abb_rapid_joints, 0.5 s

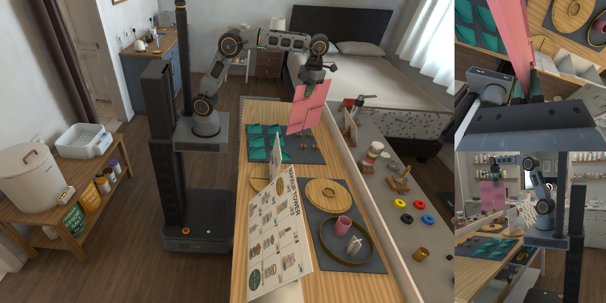R joints 14 16 75 -1 88 -44, 507 -116 454, 0 -2 -100, 50 -86 2, 5. Torso joints 579. Base. Camera 179 -1075 900, 0 77 -64, 100 3 3
MoveAbsJ [14.2,16.3,74.9,-0.8,88.3,-44.5], vmax, fine, tool0;
g_MoveTo 4.8;
Set_torso [579.1];
Set_base [0.0,0.0,0.0];

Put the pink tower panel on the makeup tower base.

MoveAbsJ [27.0,6.1,83.3,-0.1,90.3,-35.7], vmax, fine, tool0;
g_MoveTo 0.0;
